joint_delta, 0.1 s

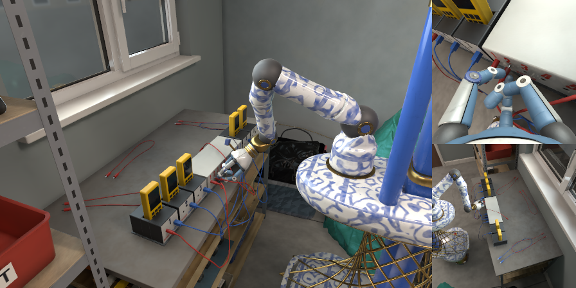R joints -26 57 -34 131 133 76 -18, 520 106 815, 59 56 -58, 9 -76 -64, 11, tips 0 -6 142, -18 -10 95, -5 14 146. Torso joints 529. Base. Camera 48 1006 1501, 42 -78 -47, -89 -46 -4

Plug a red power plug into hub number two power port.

R502502500495500499502498t500513490i500500501m509478490 B500500500
